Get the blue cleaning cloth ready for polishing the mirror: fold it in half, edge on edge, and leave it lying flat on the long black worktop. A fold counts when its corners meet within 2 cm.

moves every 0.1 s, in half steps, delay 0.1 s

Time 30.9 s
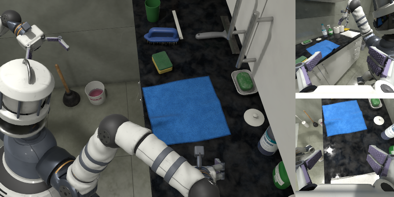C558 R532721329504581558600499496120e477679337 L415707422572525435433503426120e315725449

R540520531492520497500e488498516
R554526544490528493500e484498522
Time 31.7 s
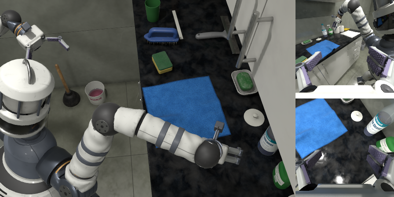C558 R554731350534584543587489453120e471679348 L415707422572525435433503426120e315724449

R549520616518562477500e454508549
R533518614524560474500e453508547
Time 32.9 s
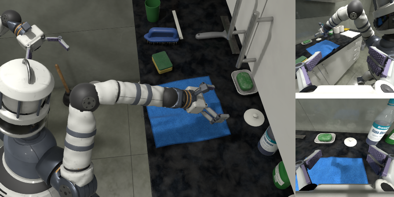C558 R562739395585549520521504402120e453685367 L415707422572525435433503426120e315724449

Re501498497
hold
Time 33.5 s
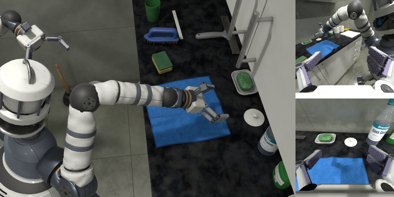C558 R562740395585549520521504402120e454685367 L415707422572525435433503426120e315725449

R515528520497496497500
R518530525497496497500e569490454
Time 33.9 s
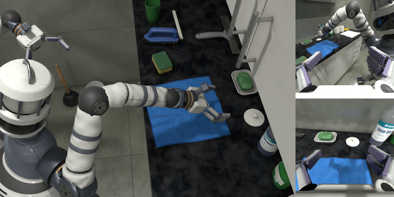C558 R564745399585548521523501403120e462684362 L415707422572525435433503426120e315725449

R508508509495506502500e593504418
R505496496494510507500e590512412
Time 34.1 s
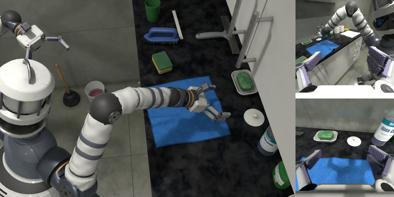C558 R565747401585548519522499402120e471683355 L415707422572525435433503426120e315725449

R500488480495512513500e586522408
R500478465495512519500e575526408
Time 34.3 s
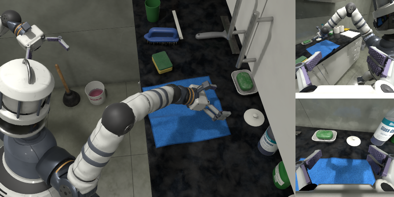C558 R566747401585551515519497402120e480684347 L415707422572525435433503426120e315725449

R498478455494512522500e563532415
R496478451495510524500e552532425
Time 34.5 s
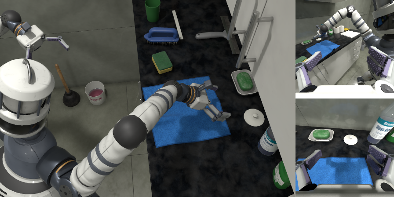C558 R566745398582556510514497401120e488686338 L415707422572525435433503426120e315725449

R494482452494508522500e540530437
R496488460497504519500e526522454
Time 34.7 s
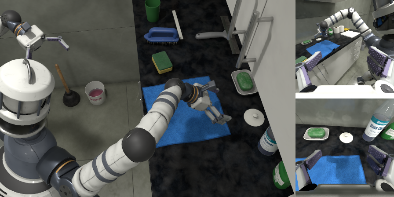C558 R565743393578563506511496401120e493690330 L415707422572525435433503426120e315725449

R498494475499502512500e515516474
Re507508490
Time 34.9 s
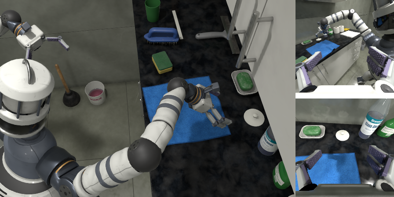C558 R564741388573568504510495401120e496692325 L415707422572525435433503426120e315724449

hold
hold
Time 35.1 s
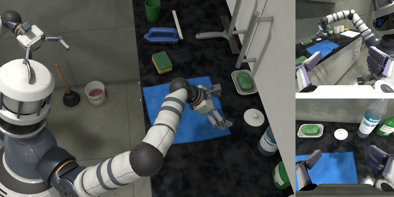C558 R564741387572570504510495401120e497693323 L415707422572525435433503426120e315725449

hold
hold
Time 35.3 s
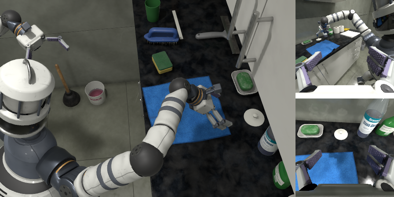C558 R564741387572569504510495401120e497693323 L415707422572525435433503426120e315725449

R499504498498500501460 L521508489498496501460
R501506497498498501460e508508494 L545514474495492502460
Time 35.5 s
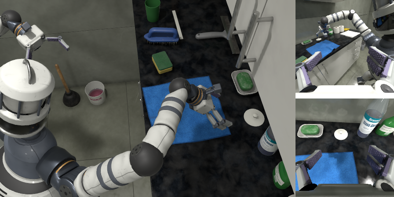C558 R564741387572569503509495401120e497693323 L415707422572525435433503426120e315725449

R500510496498498501460e512514488 L567522459493488505460
R502512495498498501500e513516485 L577524455493486505500
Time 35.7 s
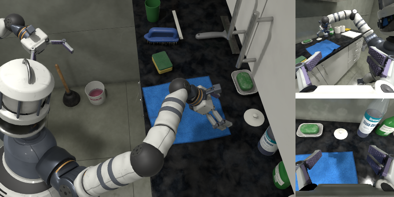C558 R564741387572570503510494401120e497694323 L421709419574525437435501424120e316723450

R501514493498496501500e512516488 L584530452493484503500
R502512495498496501460e510514487 L590532447491482504460
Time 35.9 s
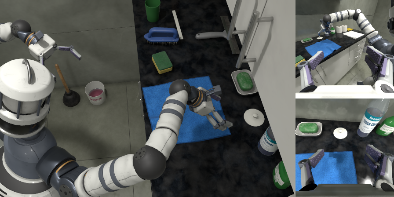C558 R564743386571570503511494401100e499695322 L429711414576525440438498421102e320720452

R501514493498496501466e510514487 L593534444491480504464
R501512493e511516486 L593534444493478503500
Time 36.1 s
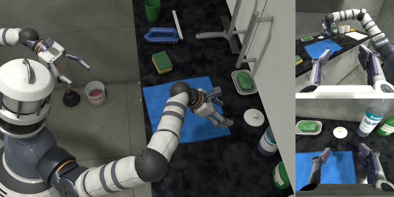C558 R565744386571570504513493401080e500697321 L438715409579525444443494418080e326717453

R503514492498496501500e511516486 L594536446493478503500
R502516495e510516487 L592538446493480503500
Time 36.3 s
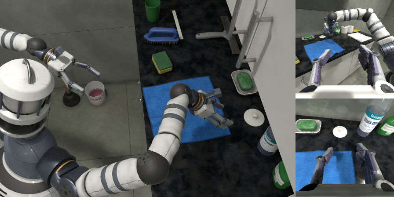C558 R565745385571570505514492401054e501699319 L450719402583524450451491413071e338705453

R502518495498496501500e510518489 L592542446493478505500
R502516495498496501500e510518489 L591542449495476504500e617414442
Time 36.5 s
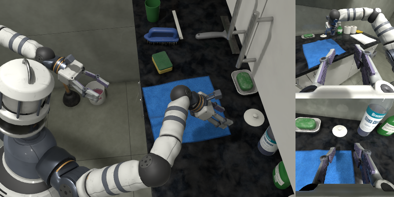C558 R565747384571570505515492401054e502700318 L457722398585525453455488412055e343701451

R503514492498496501500e510518489 L591544449496474506500e624432439
R504518494498496501500e510518489 L591548453498474510500e626456438
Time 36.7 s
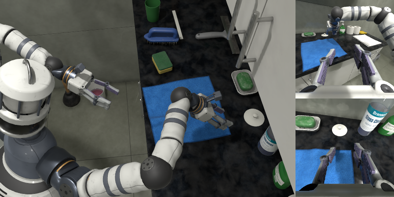C558 R565748384571571505516491402054e503701317 L466726393588525459462486409055e355691446

R502518495496496502500e511520491 L590552452501474513500e626466429
R504518494496496502500e511520491 L590554452502474514500e621478423
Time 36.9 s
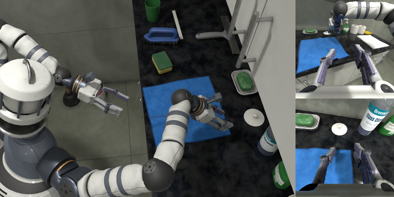C558 R566750383570571506518491402054e504703316 L475731388590528467470484406055e367687440

R504518494498496501500e509518492 L585556454502472519500e613486413
R505522496498496501500e509520492 L581560456503472523500e602494403
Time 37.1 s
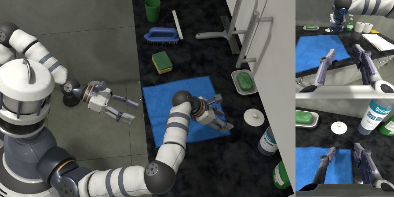C558 R566752382570571506519489402054e505705315 L484736383591534475479483404055e380684433

R503520497498496501500e509520492 L572560460505472526500e587496394
R505520496498496501500e508518492 L563560464505474531500e572496385
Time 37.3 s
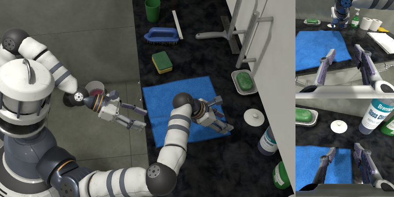C558 R566754382570572506520489403054e506707314 L492742379590541484490483402055e390684423

R505516498e507512495 L553556470503476531500e556498384
R505520498498496501500 L544552476502478530500e549510398
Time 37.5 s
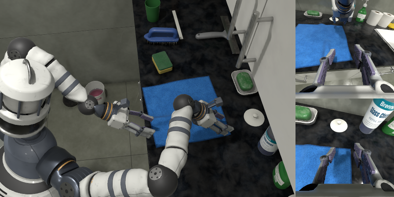C558 R567756382569572507522488403054e507709314 L499749375584553494503484401055e400684407

R504516500 L534546483503482527500e544524435
R503514501 L526538484502484523500e543536479
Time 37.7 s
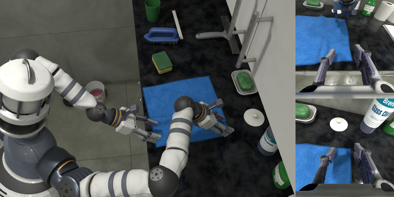C558 R567758382569572507523488403054e507710313 L502753374580559498509485402055e403684402

R503510501498498501500 L516532486500488520500e543546514
R502508499 L510526493498492516500e536546528
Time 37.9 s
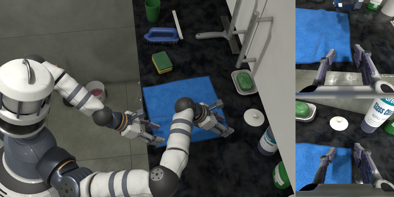C558 R567759382569572507523488403054e507711313 L505757372575566503515487402055e407688399

L505518498500496511500e523532523
R500500500
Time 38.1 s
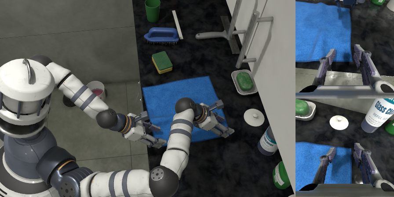C558 R568760382569572507524487404054e508711313 L505760372571570504518487403055e411692402

hold
hold
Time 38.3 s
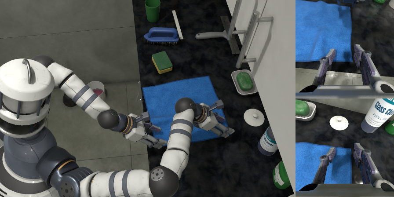C558 R568760382569572507524487404054e507711313 L506760372571570505519488403055e412694403

hold
Le504510514
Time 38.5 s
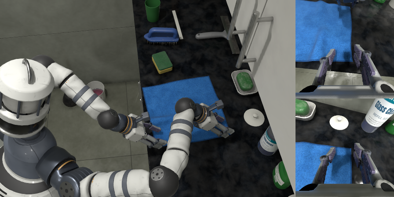C558 R568760382569572507524487404054e508711313 L506760372571570505519488403055e412694403

Le512528536
Le521548552
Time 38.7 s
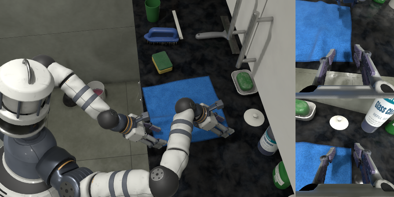C558 R568760382569572507524487404054e507711313 L505760372571570505519488403055e412695404

L500500500e522558556
Le523566551
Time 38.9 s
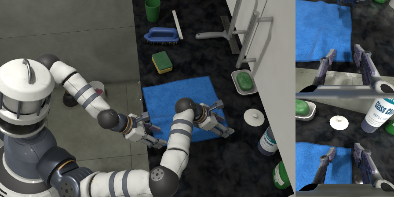C558 R568760382569572507524487404054e507711313 L505760372571570505519488403055e414699409

Le522572545
Le522576536
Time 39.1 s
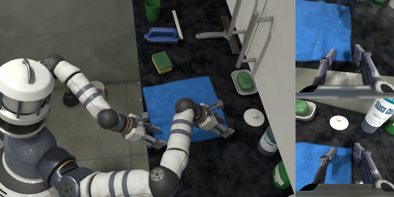C558 R568760382569572507524487404054e507711313 L505760372571570505519488402055e416705414

R500502500 L504502500e517562523
R500504500503500501500 L506504499499498498500e511536510
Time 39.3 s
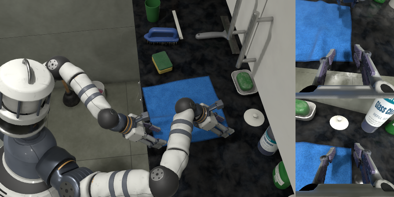C558 R568760382569572507524487404054e507711313 L505760372571571505519488403055e418713418

R499506498 L505506498
R500506500 L503506497499500498500
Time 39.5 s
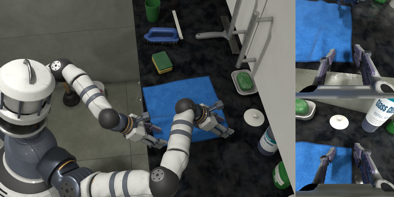C558 R568760382568572508524488404054e508712313 L506760372571570505519487403055e420717419

R500512500 L502510499
R500516500 L500514500
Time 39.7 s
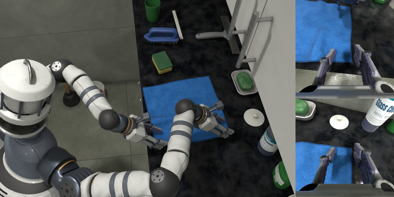C558 R568761382568572508524489404054e508712313 L506761371571570505519487403055e420717419

R500514500 L500514500
R500512500 L499514498
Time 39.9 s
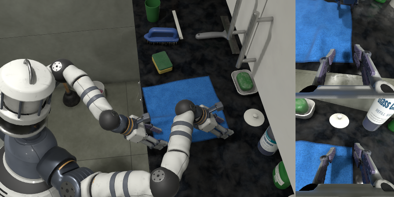C558 R568763382568572508524488404054e508712313 L506762371571570504519487403055e420718419

R500512500 L500512500
R500500500 L500500500
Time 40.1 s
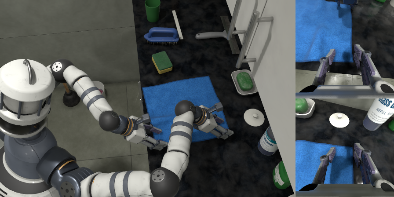C558 R568763382569572509524489404054e508713313 L506763371572569505519487403055e420718419

hold
hold
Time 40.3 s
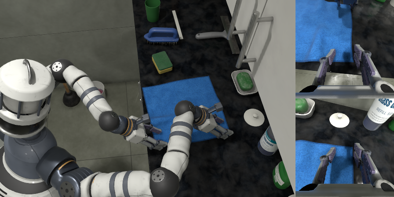C558 R568763382569572508524489404054e508713313 L506763371572570505519487403054e420718419

hold
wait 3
R502502499 L500502500
